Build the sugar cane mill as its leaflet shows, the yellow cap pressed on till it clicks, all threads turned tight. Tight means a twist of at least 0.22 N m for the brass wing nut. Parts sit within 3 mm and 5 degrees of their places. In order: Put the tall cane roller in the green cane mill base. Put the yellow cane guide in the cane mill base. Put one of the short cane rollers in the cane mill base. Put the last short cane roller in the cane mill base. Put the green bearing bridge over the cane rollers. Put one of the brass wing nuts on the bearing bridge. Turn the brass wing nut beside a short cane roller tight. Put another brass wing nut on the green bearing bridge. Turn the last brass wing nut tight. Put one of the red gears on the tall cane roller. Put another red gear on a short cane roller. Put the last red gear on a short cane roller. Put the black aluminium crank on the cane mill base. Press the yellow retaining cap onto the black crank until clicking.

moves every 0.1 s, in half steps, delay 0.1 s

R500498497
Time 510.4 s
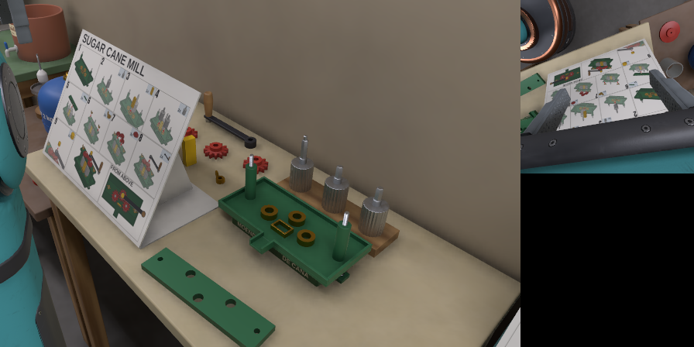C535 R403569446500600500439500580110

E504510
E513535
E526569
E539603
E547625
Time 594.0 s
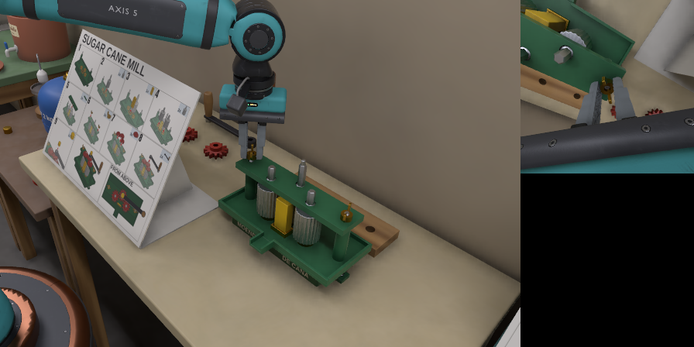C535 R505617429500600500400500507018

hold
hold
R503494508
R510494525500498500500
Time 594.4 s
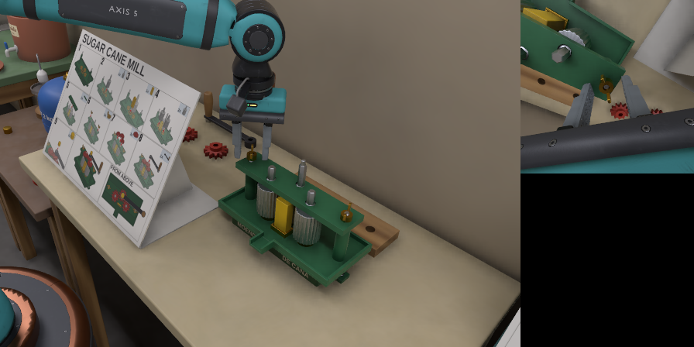C535 R505617430500600500400500507040

R522494535500496500500
R534496534
R543496519500494500500
R548496503
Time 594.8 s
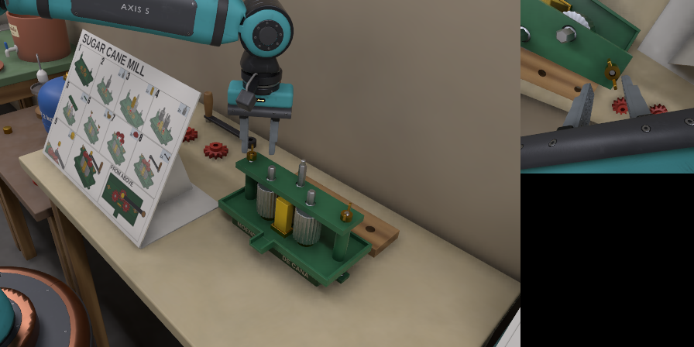C535 R510617434500600500400500505040

R541496484500494500500
R531496467
R514498453500494498500
R500498446
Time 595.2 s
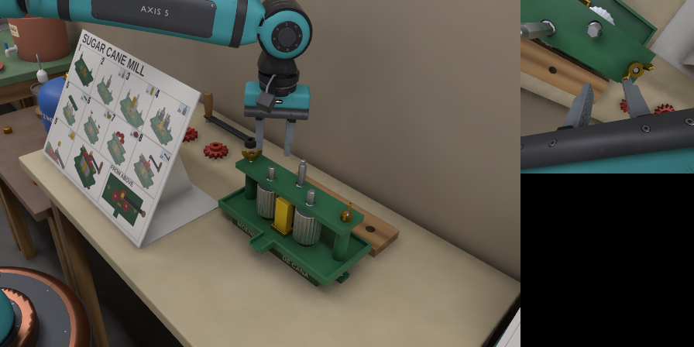C535 R516617431499600500400499502040

R487498448500494498500
R471496460
R456496478500494500500
R448496496
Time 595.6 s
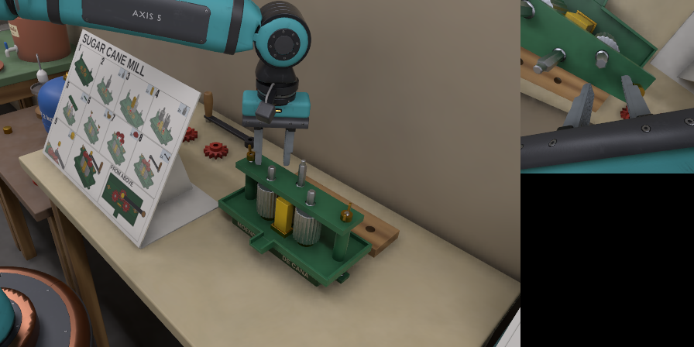C535 R513617424500600500400500499039

R450496516498494500500
R464496534
R479496550500494500500
R490498558
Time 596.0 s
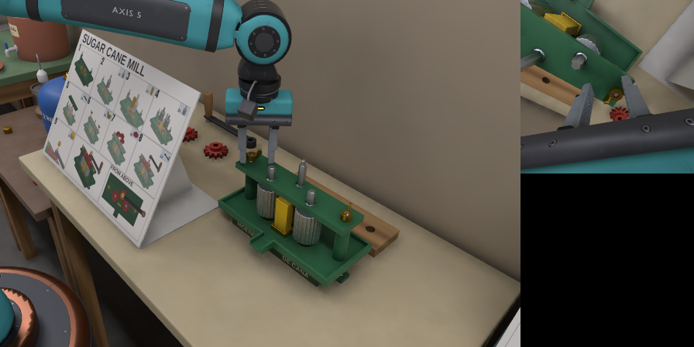C535 R507617427500600499400500497040

R504498554500494500500
R520498545
R537498526500494500500
R546498508
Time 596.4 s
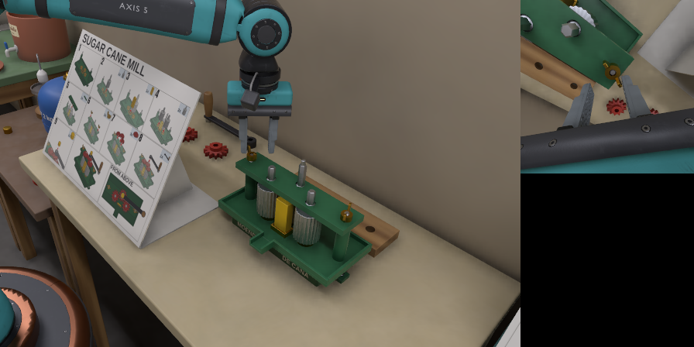C535 R510617435500600499400500494040

R545498489502494500500
R532498470
R519496455500494500500
R506496446
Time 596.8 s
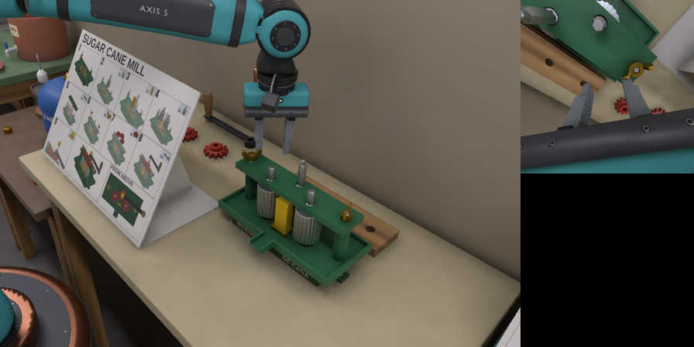C535 R516617432500600500400500491040

R492496449500494500500
R476496456
R458496474500494498500
R449498490
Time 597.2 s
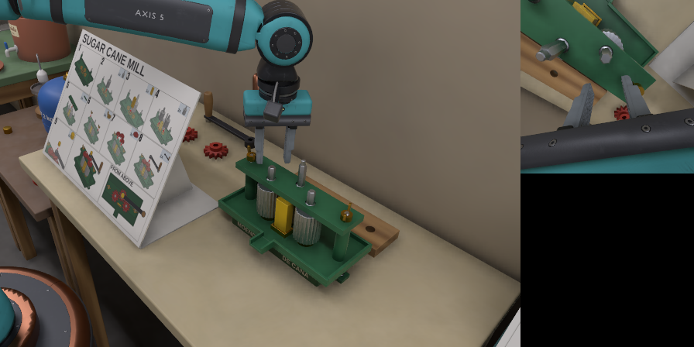C535 R514617425500600500401500488039

R450496510498494500500
R460498529
R474496547500494502500
R484498556500494500500
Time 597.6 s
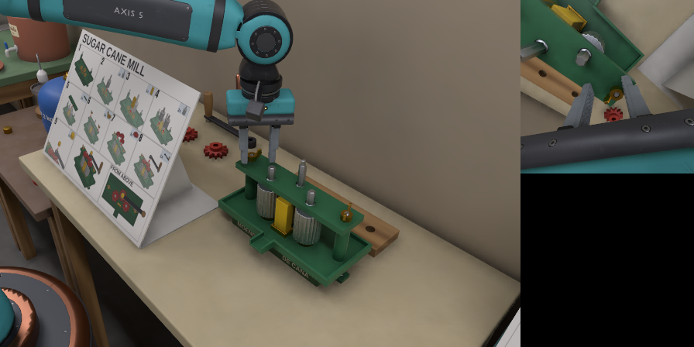C535 R508617427500600500401500486040

R498498556
R515498547500496500500
R533498532500496500500
R544498513502494500500
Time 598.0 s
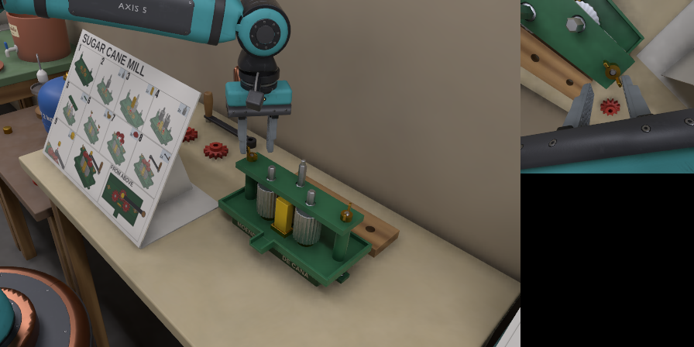C535 R509617435500600499401500483040

R543496495
R535496474502494500500
R524496458
R514496448500494500500
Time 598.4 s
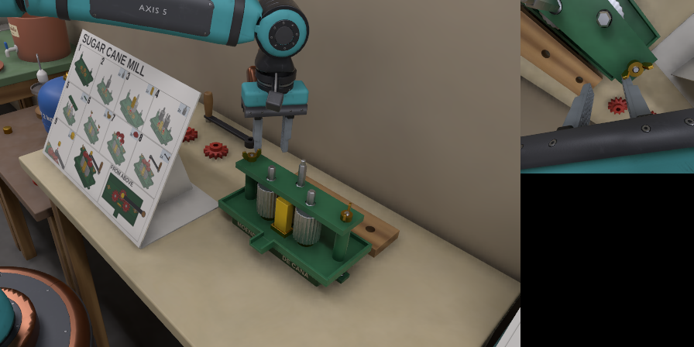C535 R515617433499600500402499480040

R498498449
R481498455498494498500
R462496469
R450496485498494498500
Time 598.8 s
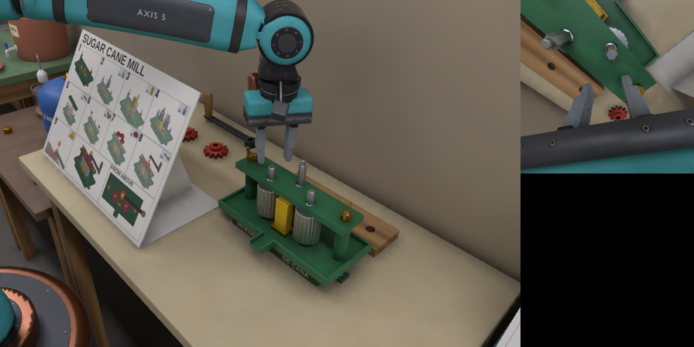C535 R514617426500600500403500477039

R450496505
R457496525500494502500
R469496544
R478498554500494502500
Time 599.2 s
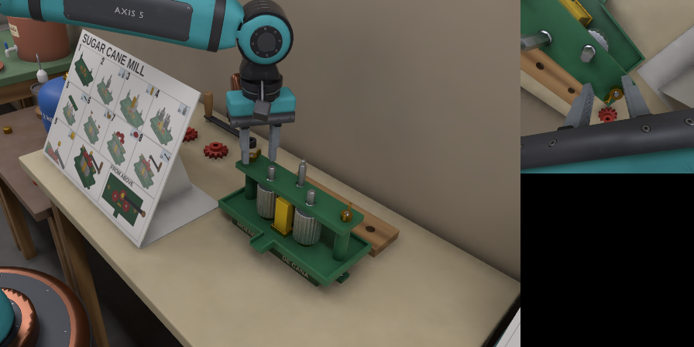C535 R508617428500600500403500475040

R492498556
R509498550500494500500
R530498535
R545498519502494501500
